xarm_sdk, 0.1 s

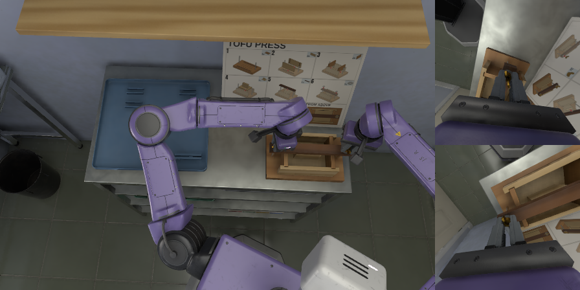R 530 -54 130, 0 0 -100, -17 98 0, 15. L 446 139 131, 0 0 -100, 84 55 0, 15. Base. Camera 64 145 1048, 31 16 -94, 44 -90 -1
right.set_servo_cartesian([530.3, -53.9, 129.7, 179.9, -0.1, -170.1])
right.set_gripper_position(134)
left.set_servo_cartesian([445.6, 139.0, 130.7, 179.9, 0.0, 123.3])
left.set_gripper_position(134)
base.move(0.0, 0.0, 0.0)

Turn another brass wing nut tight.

right.set_servo_cartesian([530.4, -53.9, 129.6, 179.9, -0.1, -192.6])
right.set_gripper_position(0)
left.set_servo_cartesian([445.6, 138.9, 130.5, 179.9, 0.0, 101.8])
left.set_gripper_position(0)
